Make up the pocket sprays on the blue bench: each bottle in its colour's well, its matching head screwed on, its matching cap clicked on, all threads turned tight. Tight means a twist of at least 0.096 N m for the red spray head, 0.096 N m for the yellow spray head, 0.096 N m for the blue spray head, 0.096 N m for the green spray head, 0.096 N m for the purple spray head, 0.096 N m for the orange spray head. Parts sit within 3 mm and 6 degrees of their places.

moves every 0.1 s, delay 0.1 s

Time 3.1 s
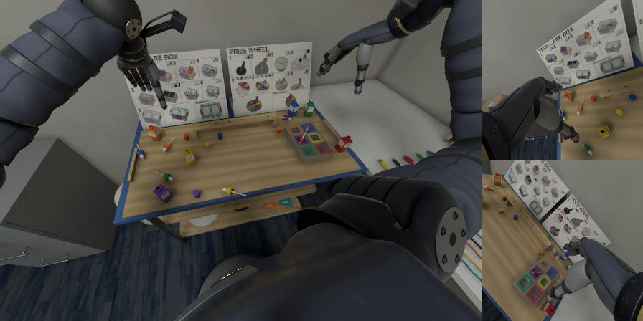C552 R566556364500600500446500584096t515488623i521606624m504606625r487607622l472604602e619562302 L439565360500600500554500416096t515512623i521394624m504394625r487393622l472396602e407544278 E468553

hold
Rm500498500
Ri498500500m500481499r500489501l500498501
Ri496500500m500456485r500458494l502476507
Ri495500500m502445462r502437467l506446496
Rm502459456r503450448l507439468
Ri498500500m502483469l505462455
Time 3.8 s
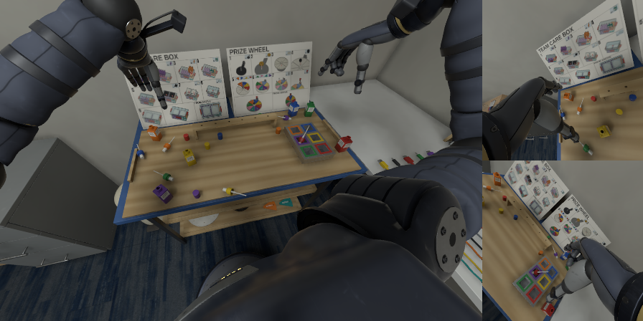C552 R567556364500600500446500584076t515488623i517605624m505552599r488550602l476562605e619562302 L439565360500600500554500416096t515512623i521394624m504394625r487393622l472396602e407544278 E468553

Rl501489465
Rm500499494l500500486
Rm500500496r500500495l501500495
Rl501501496
Rr500501497l500501497 Li501500500r500511501l500502501
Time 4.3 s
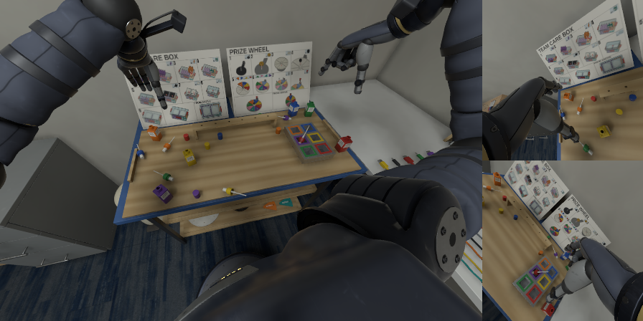C552 R566556364500600500446500584072t515488623i515605624m506544575r490540568l479538562e619562302 L439565360500600500554500416096t515512623i521394624m504394625r487393622l472396602e407544278 E468553

Li502500500m501500500r500542494l502524507
Li502500500m502500500r502563467l506554496
Lr503550448l507561468
Lr502523457l505538455
Ll501510466
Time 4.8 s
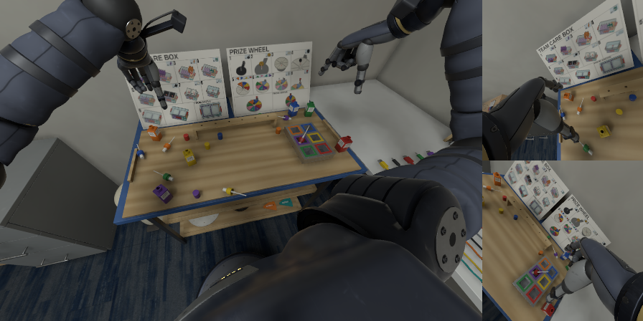C552 R566556364500600500446500584072t515488623i515605624m506544575r490541566l479539559e619562302 L439565360500600500554500416096t515512623i523394624m506394625r490460580l478459586e407544278 E468553

Ll500499484
Rt500501500i500499500 Lt500499500i501502501m500501500r500499495
R499508500502498498500t500509502i500491502 L496501494500502500500t500491501i501512501m500509500l501500497
R497520501504496495500t500512501i500488501 L491504484500505500500t500489501i500514501m500512500
R495534502507493492500t500515501i500485501 L483507472500509500500t500486501i500511500m500512500
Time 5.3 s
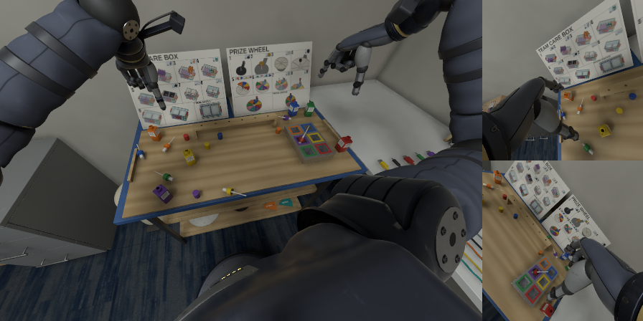C552 R566558364502600502445500583064t515493624i515600625m506544575r490541566l479539559e619563302 L438565358500600500552500415091t515507624i524403626m506399625r490460567l479461560e406544277 E468553

R492544503510491490500t500511500i500488500e503522482 L477509463500512500500t500488500i500510499m500512500
R492553503511489488500t500511500i500488500e502526479 L473510457500514500500t500487500i500511500m500512500
R492558504512488487500t500512500i500488500e500529477 L472512454499515500500t500494500i500505500m500512500
R492560505513488487500t500512500i500488500 L471512452499516499500t500495500i500505500m500505500
R492559504513488487500t500510500i500488500e499525474 L471512451499516499500t500496500m500504500
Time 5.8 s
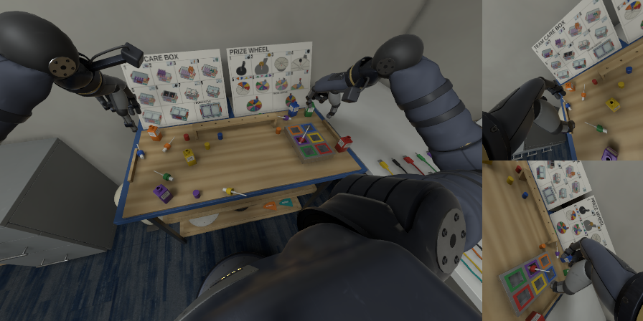C552 R563584367520595522430498571034t515512625i516579625m506544575r490541566l479539559e621574292 L426571338499600500530501405057t515490624i524417625m506418625r490460566l479461560e386552260 E468553

R494553503511489489500t500509500i500489500e497523478 L471512451500516500500i500503500
R496544505509491492500t500509500i500495500 L471512451500516500500t500496500i500502500m500504500l500500499
R500532506505495495500t500499500 L471512451499516500500t500488499i499506500m500507499r500500497l500500497
R503520505502498498500t501511497i501486496m500500498r500500498l500500499 L470512451499516500500t500497500i500502500m500502500r500500499l500500499
R503510503t500504500i499498500m500500499r500500499l501500500 L470512451499516499500t500502500i500499500m500497500r500500501l500500501e489504432
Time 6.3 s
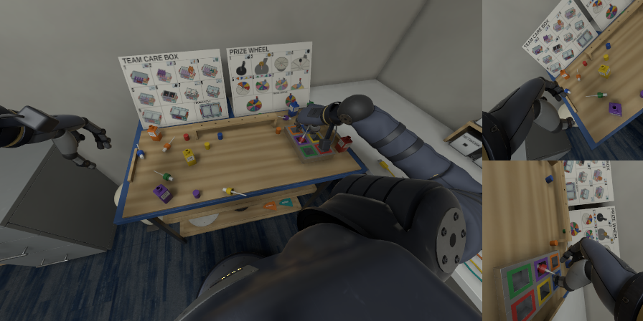C552 R562607370530587539420500560018t515523625i516568625m506544574r490541566l479539559e620583282 L411577312499600500502500400042t515481624i523423625m506425625r490460565l479461558e371561230 E468553

R502504502t501511498i501492498m500500499r500500499l500500499 L470512451499516499500e494500429
Rt501519494i502484494m500500497r500500497l500501498 L471511452500516499500t500504500r500500501
Rt499498501i499504501m500500501r500500501l500500501 L472511454500516500500
Rt499492502 L475510459500514500500
L479509466499511500500
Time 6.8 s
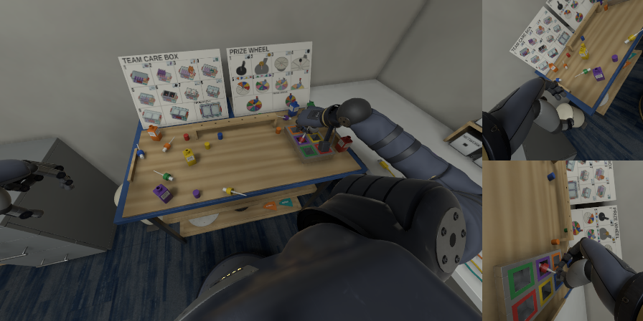C552 R563609371530587540420500560000t516535623i516557623m506544573r490540565l479539559e620584282 L396583286500600501473500404050t515486624i524421625m506420625r490460566l479461560e369561194 E468553

L485506475499508500500
L490504484500506500500
L495502492
L498501497
L499501499
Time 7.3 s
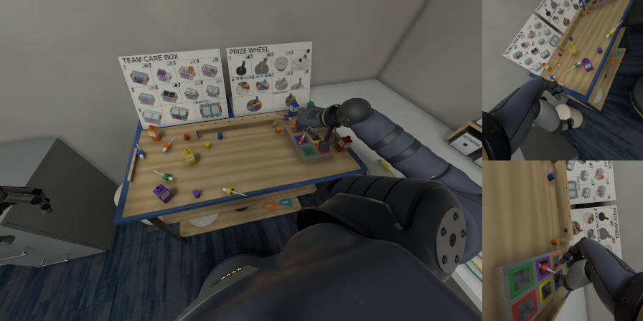C552 R562609371530587540420500560012t515528624i515565625m506544574r490541566l479539560e620584282 L390586277500600501462501407050t515486624i524421625m506420625r490460566l479461560e372557179 E468553

hold
hold
R500501500
R502509503
R504517507
R506521509
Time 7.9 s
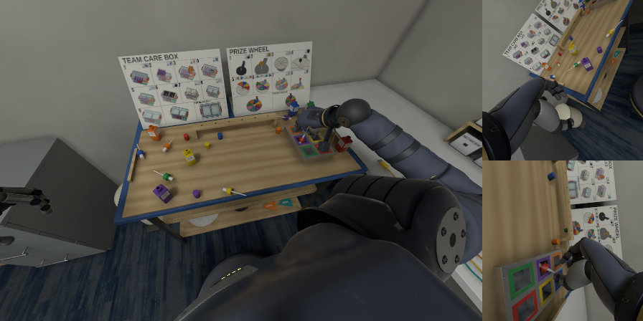C552 R563610372530587540420500560012t515528624i515565625m506544574r490541566l479539560e620584281 L390586276500600500462500407050t515486624i524421625m506420625r490460566l479461560e373557179 E468553

R506520508
R505515506
R504510505t500504500i501496500
R502505503500499499500t500505500i501495500
Ri501495500
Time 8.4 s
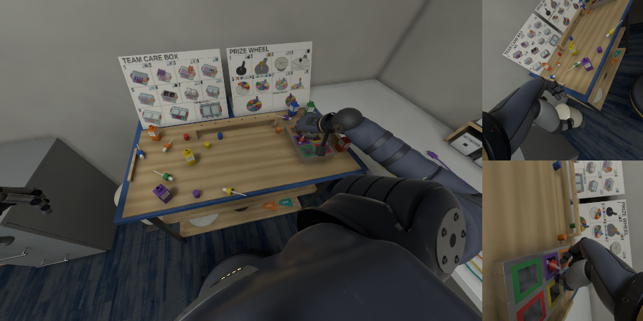C552 R565619375530587540420500560011t515528624i515565626m506544574r490541566l479539560e619585281 L390586276500600500462500407050t515486624i524421625m506420625r490460566l479461560e373557179 E468553

Rt500504500i500495500
Rt500503500i500495500
Rt500503500i500495500
Rt500504500i501494500
Rt500504500i501494500
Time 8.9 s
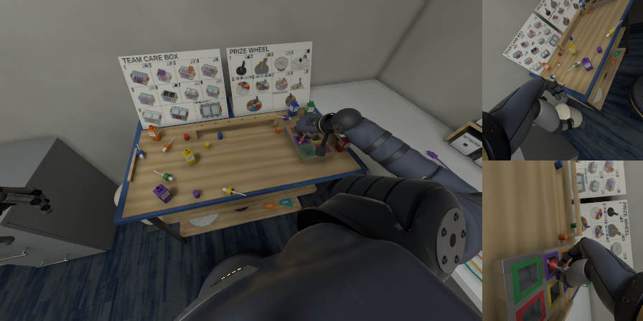C552 R565619376530586540419501559001t515535624i516557626m506544574r490541566l479539560e620585281 L390586276500600500462500407050t515486624i524421625m506420625r490460566l479461560e373557179 E468553

R500501500500501501500t499504500i500499499
Rt500501500i501496499
Rt500505498i501492497m500500499r500500499l500500499
Rt501507497i501491497m500500497r500500497l500500497
Ri501493497
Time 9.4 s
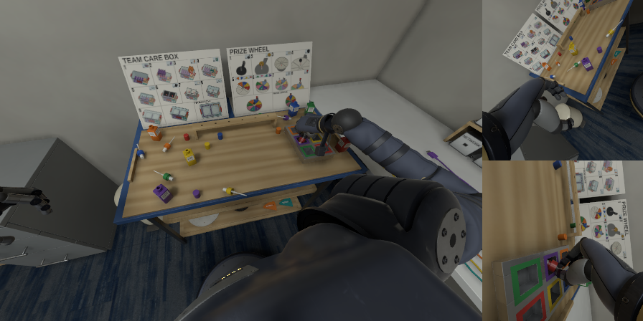C552 R565619376530587540420500560000t515537625i517552626m506544574r490541566l479539560e620585281 L390586276500600500462500407050t515486624i524421625m506420625r490460566l479461560e373557179 E468553

Rt501508497m500500497r500500497l501500497
Ri501495498m500500497r500500497l501501498
Rm500500497
Rr499501498l500501499
hold
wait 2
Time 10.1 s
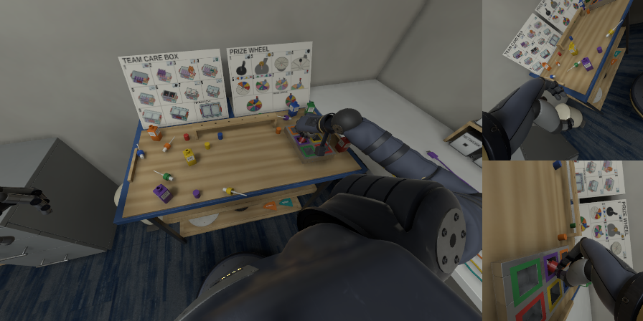C552 R565619376530587540420500560000t515537624i517551625m506544568r490541561l479540555e620585281 L390586276500600500462500407050t515486624i524421625m506420625r490460566l479461560e373557179 E468553

hold
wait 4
Rt502508498i500496499
hold
hold
hold
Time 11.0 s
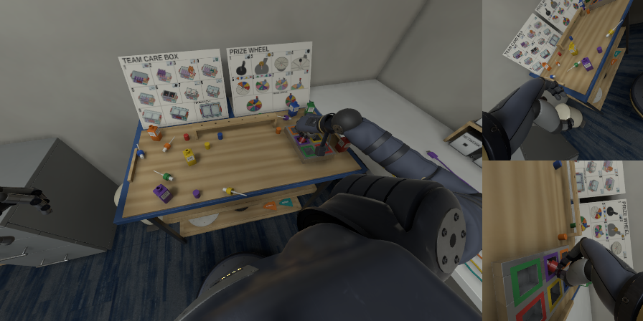C552 R565619376530587540420500560000t515537624i516552626m506544568r490541561l479540555e620585281 L390586276500600500462500407050t515486624i524421625m506420625r490460566l479461560e373557179 E468553

Ri501493498
hold
hold
hold
hold
hold
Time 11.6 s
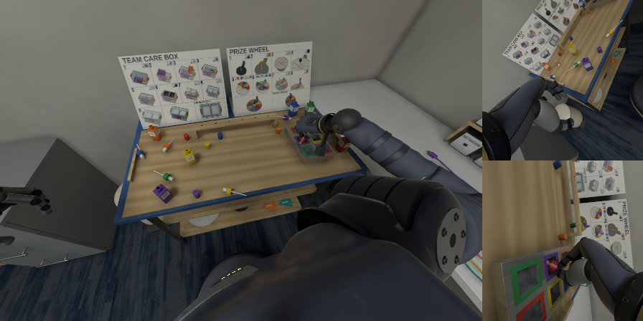C552 R565619376530587540420500560000t515538624i516552626m506544568r490541561l479540555e619585281 L390586276500600500462500407050t515486624i524421625m506420625r490460566l479461560e373557179 E468553

hold
hold
Rm500500499l500500499
Rr500500499
Rm500500499
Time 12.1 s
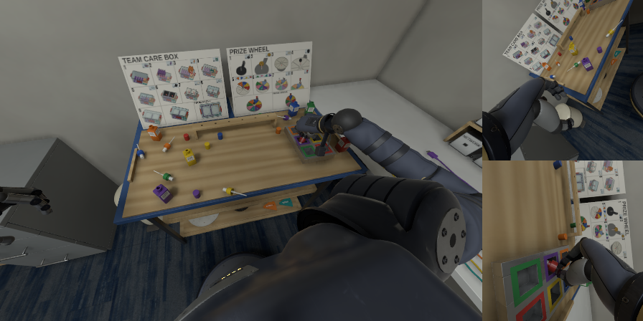C552 R565620376530587540420500560000t515538624i516552626m506544568r490541560l478540555e619585281 L390586276500600500462500407050t515486624i524421625m506420625r490460566l479461560e373557179 E468553

Rt502505498i501495498m500500498r500501498l501500499
Rr500501499
Rt502506498
Rt502508498i501495498r500500499
hold
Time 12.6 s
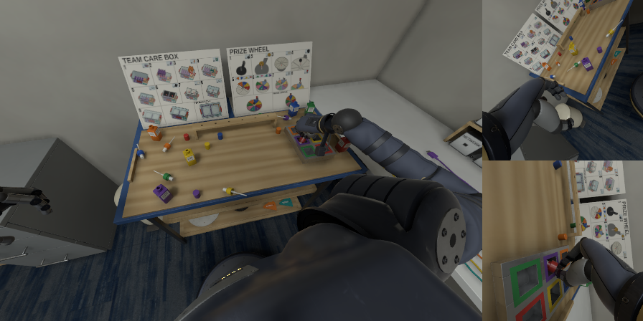C552 R565619376530587540420500560000t516537624i517551625m506544566r490542559l479540553e620585281 L390586276500600500462500407050t515486624i524421625m506420625r490460566l479461560e373557179 E468553

hold
Ri500496499m500500501
Rr500500501
Rl500500501
hold
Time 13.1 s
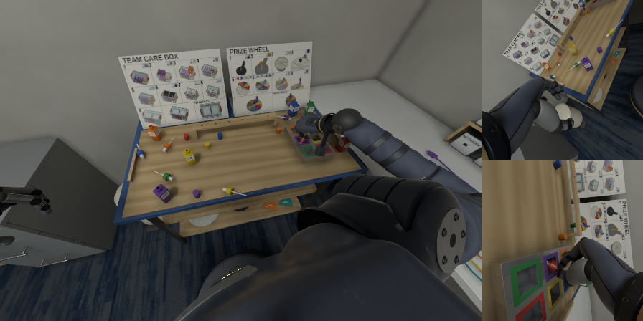C552 R565620376530587540420500560000t516537624i516552626m506544566r490541559l479540553e619585281 L390586276500600500462500407050t515486624i524421625m506420625r490460566l479461560e373557179 E468553

Rt501506498i501496498
Rr500500499l500500499
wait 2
Rt501507498m500500499
hold
Rr500501500
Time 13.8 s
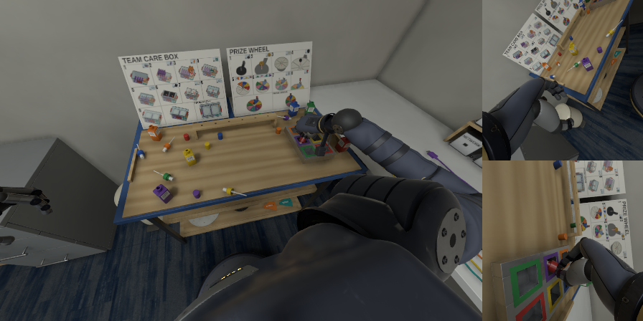C552 R565620376530587540420500560000t516537624i517551625m506544566r490541559l478540553e619585281 L390586276500600500462500407050t515486624i524421625m506420625r490460566l479461560e373557179 E468553

hold
Rt502507498
hold
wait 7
R501497501
R502493502
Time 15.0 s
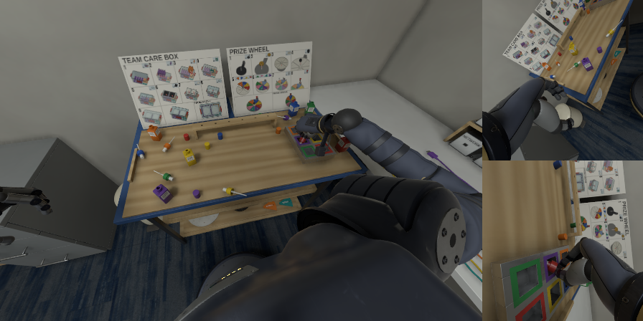C552 R565620376530587540420500560000t516537624i517551625m506544566r490542559l478540553e619585281 L390586276500600500462500407050t515486624i524421625m506420625r490460566l479461560e373557179 E468553

R502491503
R502492503t499506499i501496499
R501493503t499508498i501494498r500500499
R501494502t499510497i501493497m500501499l500501499
R501496501t500511496i501491496m500501498r500501498
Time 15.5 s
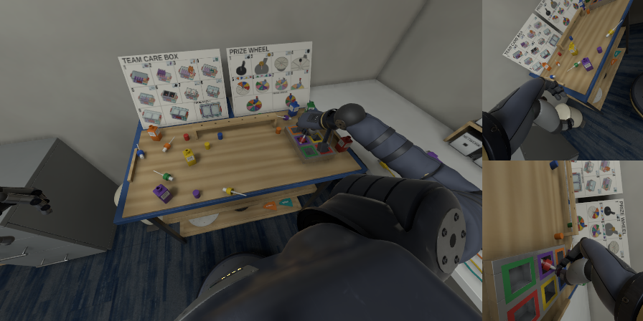C552 R566616377530587540420500560000t516539624i518549625m506544566r490542558l478540553e620584283 L390586276500600500462500407050t515486624i524421625m506420625r490460566l479461560e372557179 E468553

Rt500512496i501489495l500501498
Rt501513496i502487495m500500498
Rt501509498i502491497m500501498r499501498l500501498
Rt500502499i501496499m500500499r499500499l501500500
Ri501496499m500499502r500499502l501499502
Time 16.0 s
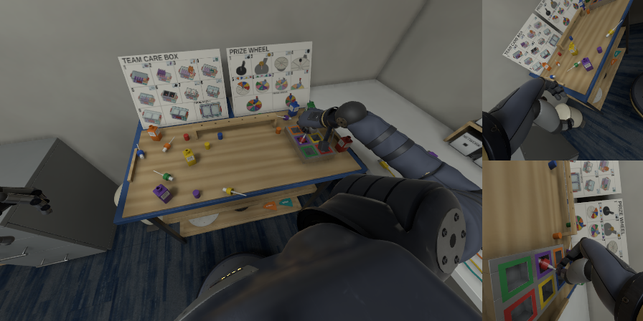C552 R566615377530587540420500560000t515541624i517551625m506545563r490543556l478542551e620584283 L390586276500600500462500407050t515486624i524421625m506420625r490460566l479461560e373557179 E468553

Ri500497499m500499503r500499502l500499501
R500500498t500499499i500502500m500499505r500500503l500499501
R499501495499500501500t500491500i499512501m500500506r500500504l501498505
R498501493498500502500t500486500i498519501m500500506r500499505l501499504
R497500493497500502500i498519500m500500506l500499504
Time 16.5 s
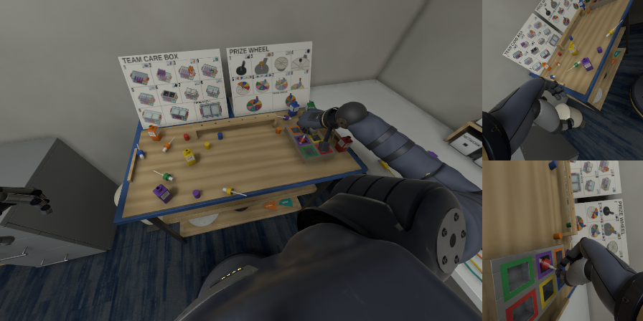C552 R566615376529587539420500560000t515537624i517553626m506544568r490542559l478540553e620584282 L390586276500600500462500407050t515486624i524421625m506420625r490460566l479461560e373557178 E468553

R497500494i499510499m500499504l500500502
R497500495498500501500m500500502r500500502
R497500494498500501500m500500501r500500502l501500502
R497500494498500501500
R497500495498500501500r500499501l500500502
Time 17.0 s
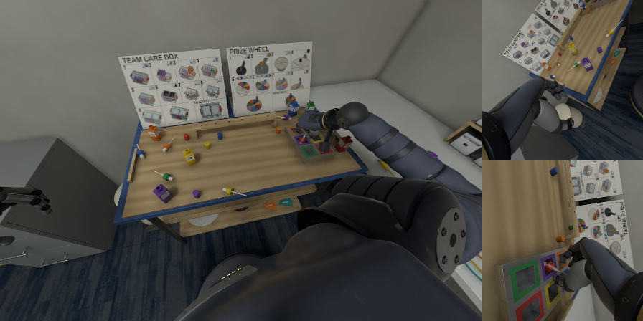C552 R565615373527589536420500560017t515525624i515570625m506544574r490542564l478539558e620585281 L390586276500600500462500407050t515486624i524421625m506420625r490460566l479461560e373557178 E468553

R497500496499500501500r500499501l500500501
R498500497499500501500
Rr500499501
hold
hold
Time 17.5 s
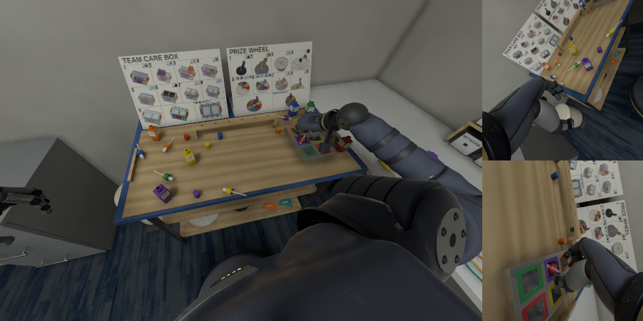C552 R563615371526591534420500560017t515524624i515570625m506544574r490540566l478539559e620585281 L390586276500600500462500407050t515486624i524421625m506420625r490460566l479461560e373557179 E468553

hold
R501503503i500499500
R502507505t500505499i500495499m500500498r500500498l501500499
R503509506t500500501i500499500m499500500r500501500l501500500e501498500
R502509504t500504499i500496499m500500499r500500499l500500499e501498499
R501508502t500499500i500501500m500500501r500500501l500500501e500500500
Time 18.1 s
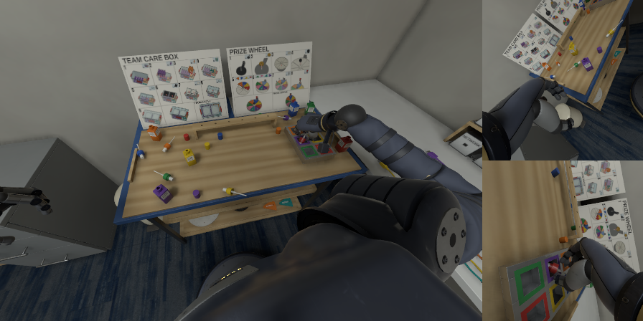C552 R564619373526591534420500560014t515526624i516567625m506543573r490540565l479539559e620585281 L390586276500600500462500407050t515486624i524421625m506420625r490460566l479461560e373557178 E468553

R501506501t500504499i500496499m500500499r500500499l500500499e500501499
Rt499502501i499499501m500500501r500500501l500500501
R500502500500499500500t500502501
Rt500502501i500498501
Rt500504500i500495500
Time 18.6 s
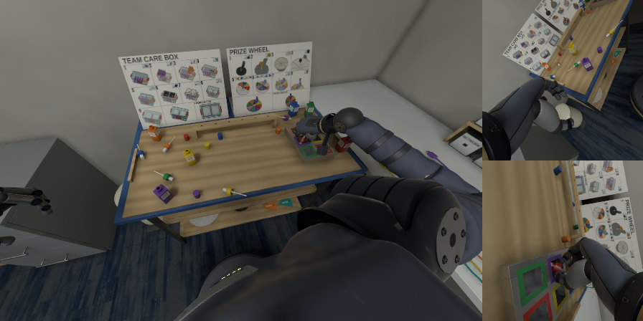C552 R564621373525591534419500559010t515529624i515565626m506543574r490540566l478539560e620585281 L390586276500600500462500407050t515486624i524421625m506420625r490460566l479461560e373557178 E468553

Rt500501500i500499500
Rt500504499i500495498m500500499r500500499l501500499
R501500500500501501500t500506498i501493497m500500497r500500497l501500497
Rt501504499i501495499
Rt501504499i501495499m500500497r500500497l500500497
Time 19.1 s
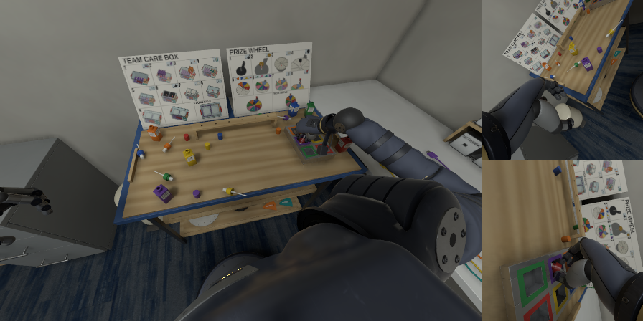C552 R564621373525591534420500560006t515532624i515562625m506544572r490540564l479539558e620585281 L390586276500600500462500407050t515486624i524421625m506420625r490460566l479461560e373557178 E468553

Rt500504499i501494499m500500497r500500497
R500500500m500500497l500501498
Rt500505499m500500497r500501498
Rm500500497r500501498l500501498
Ri501494498
Rt501506498i501493498r500501498
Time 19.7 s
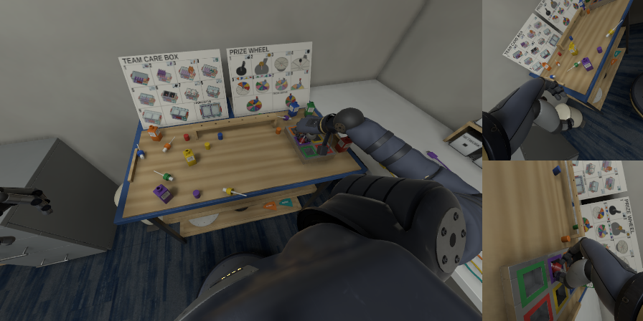C552 R564621373525591534420500560006t515532624i516562625m506544567r490541560l479540554e620585281 L390586276500600500462500407050t515486624i524421625m506420625r490460566l479461560e373557178 E468553

Rm500501499l500501499
Rt501507498m500501499
Rr500501499
Rm500500499
hold
hold
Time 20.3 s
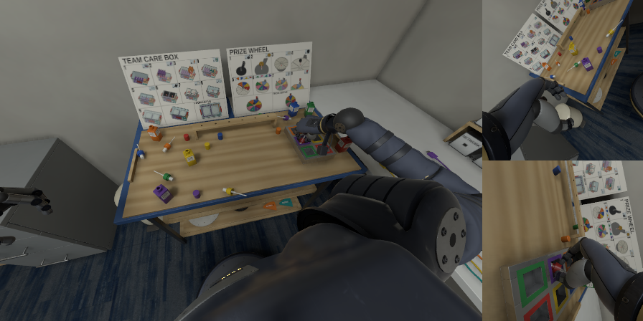C552 R564621373525591534420500560006t515532624i516562625m507545565r490542558l478541553e620585281 L390586276500600500462500407050t515486624i524421625m506420625r490460566l479461560e373557178 E468553

hold
hold
hold
Rm500500501
hold
hold
hold
Rr500500501
hold
Rl501499501
Rm500500501
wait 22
